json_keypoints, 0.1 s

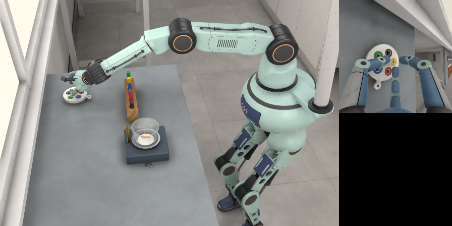R 706 -396 65, 33 -69 -64, -64 -66 38, 23, tips 0 -22 146, 16 9 146, -16 9 146. Base. Camera 866 1035 1109, -30 -69 -66, -92 39 0
{"arm": {"points": [666.5, -312.8, 142.7, 719.6, -381.4, 57.0, 691.8, -410.0, 73.6], "thumb": [0.0, -22.4, 145.9], "index": [15.7, 9.1, 145.9], "middle": [-15.8, 9.0, 145.8]}, "base": [0.0, 0.0, 0.000]}

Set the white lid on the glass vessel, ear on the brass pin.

{"arm": {"points": [666.4, -312.8, 142.8, 719.9, -381.1, 57.0, 691.6, -410.3, 73.9], "thumb": [0.0, -21.0, 146.1], "index": [17.4, 9.9, 146.3], "middle": [-17.5, 9.9, 146.2]}, "base": [0.0, 0.2, 0.000]}
